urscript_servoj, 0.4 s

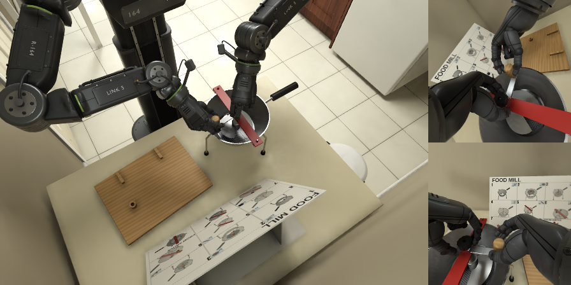R joints 67 42 -95 128 13 -63 131, 460 -6 183, 16 65 -75, 97 -24 0, 29, tips 12 19 104, 20 60 106, 5 60 105, -9 34 55, -18 33 50. L joints 94 43 -111 121 56 -46 49, 456 64 179, -2 2 -100, -72 69 3, 29, tips 12 -19 105, 20 -60 105, 5 -61 106, -8 -35 48, -19 -35 44. Torso joints 802. Base. Camera 827 -235 857, -41 24 -88, 53 85 -1
servoj([1.1779, 0.7357, -1.6559, 2.2413, 0.2292, -1.1077, 2.2941]) # right
rq_move(164) # right
set_thumb([0.012, 0.019, 0.104]) # right
set_index([0.020, 0.060, 0.106]) # right
set_middle([0.005, 0.060, 0.105]) # right
set_ring([-0.009, 0.034, 0.055]) # right
set_little([-0.018, 0.033, 0.050]) # right
servoj([1.6435, 0.7587, -1.9398, 2.1165, 0.9731, -0.8022, 0.8583]) # left
rq_move(163) # left
set_thumb([0.012, -0.019, 0.105]) # left
set_index([0.020, -0.060, 0.105]) # left
set_middle([0.005, -0.061, 0.106]) # left
set_ring([-0.008, -0.035, 0.048]) # left
set_little([-0.019, -0.035, 0.044]) # left
set_torso([0.802])
set_base([0.000, 0.000, 0.0000])

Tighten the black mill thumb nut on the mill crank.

servoj([1.1770, 0.7343, -1.6565, 2.2404, 0.2273, -1.1086, 2.2946]) # right
servoj([1.5910, 0.6816, -1.8889, 2.1888, 0.7323, -1.1592, 1.4467]) # left
rq_move(164) # left
set_index([0.020, -0.059, 0.105]) # left
set_middle([0.005, -0.061, 0.105]) # left
set_ring([-0.008, -0.035, 0.052]) # left
set_little([-0.019, -0.035, 0.046]) # left
set_base([0.000, 0.000, 0.0004])
